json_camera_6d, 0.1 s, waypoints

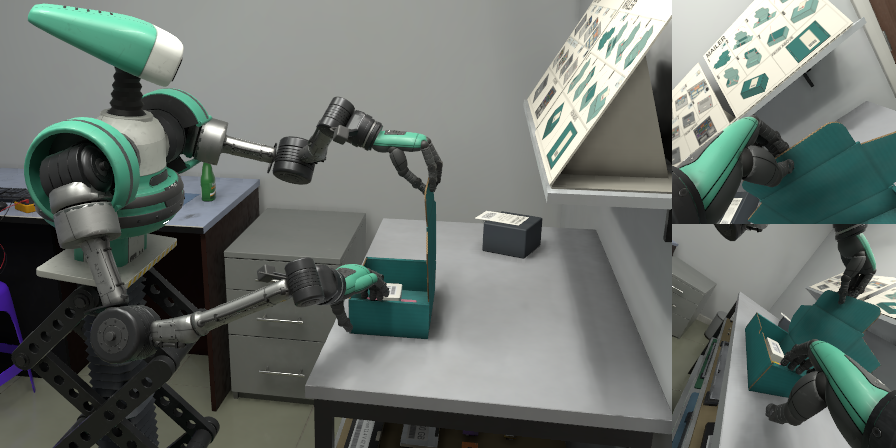R 40 157 1390, 28 71 65, 46 -69 56, 63, tips 15 8 125, 21 85 126, 4 87 125, -12 86 122, -28 88 109. L 178 -73 1442, 46 87 17, -86 40 31, 0, tips 16 -38 124, 21 -52 125, 5 -51 126, -12 -52 122, -28 -58 109. Base. Camera 636, -1 -95 -30
{"right": {"position": [0.040, 0.157, 1.390], "rotation": [-0.841, -0.144, 0.521, 0.463, -0.688, 0.558], "gripper": 0.063, "thumb": [0.015, 0.008, 0.125], "index": [0.021, 0.085, 0.126], "middle": [0.004, 0.087, 0.125], "ring": [-0.012, 0.086, 0.122], "little": [-0.028, 0.088, 0.109]}, "left": {"position": [0.178, -0.073, 1.442], "rotation": [-0.201, 0.290, -0.936, -0.864, 0.397, 0.309], "gripper": 0.000, "thumb": [0.016, -0.038, 0.124], "index": [0.021, -0.052, 0.125], "middle": [0.005, -0.051, 0.126], "ring": [-0.012, -0.052, 0.122], "little": [-0.028, -0.058, 0.109]}, "base": [0.000, 0.000, 0.000]}

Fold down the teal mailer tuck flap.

{"right": {"position": [0.039, 0.163, 1.391], "rotation": [-0.840, -0.151, 0.520, 0.473, -0.674, 0.568], "gripper": 0.048, "thumb": [0.015, 0.008, 0.125], "index": [0.021, 0.084, 0.125], "middle": [0.004, 0.075, 0.125], "ring": [-0.012, 0.086, 0.122], "little": [-0.028, 0.088, 0.110]}, "left": {"position": [0.176, -0.069, 1.443], "rotation": [-0.194, 0.287, -0.938, -0.817, 0.482, 0.316], "gripper": 0.000, "thumb": [0.017, -0.057, 0.116], "index": [0.020, -0.044, 0.121], "middle": [0.004, -0.044, 0.123], "ring": [-0.012, -0.048, 0.120], "little": [-0.028, -0.058, 0.109]}, "base": [0.000, 0.000, 0.000]}
